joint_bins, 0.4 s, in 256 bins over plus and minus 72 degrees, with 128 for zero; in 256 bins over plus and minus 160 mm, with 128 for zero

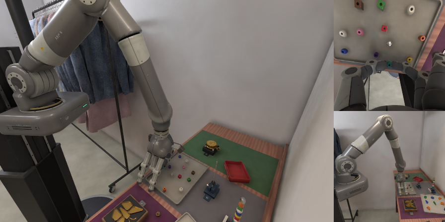R joints 5 45 3 115 -13 23 119, 532 -21 910, 0 0 -100, -51 -86 0, 9, tips 0 -18 158, 30 114 165, 0 15 160, -30 113 166. Torso joints 914. Base. Camera 588 -534 1431, -6 90 -42, 100 6 0

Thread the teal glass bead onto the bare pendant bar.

133 124 129 111 125 152 124 9 128 128 128 128 128 128 128 128 128 128 128 128 128 128 128 128
